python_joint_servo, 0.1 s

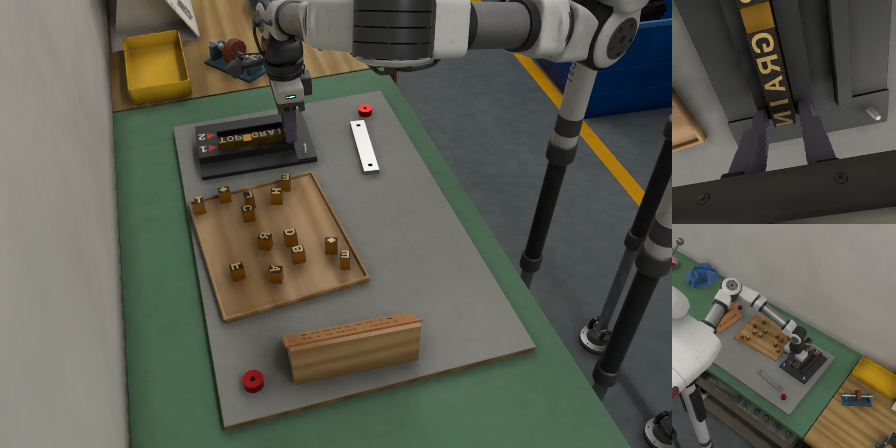R joints -21 107 108 108 78 67 -80, 655 -239 49, 0 -1 -100, -4 -100 1, 28. Torso joints 626. Base. Camera 822 780 772, -17 -71 -68, -96 26 -3
arm.servo_j([-0.359, 1.871, 1.892, 1.888, 1.369, 1.175, -1.402])
arm.gripper.move(0.028)
torso.move(0.626)
base.move(0.000, 0.000, 0.000)

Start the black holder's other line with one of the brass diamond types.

arm.servo_j([-0.365, 1.880, 1.881, 1.891, 1.357, 1.183, -1.398])
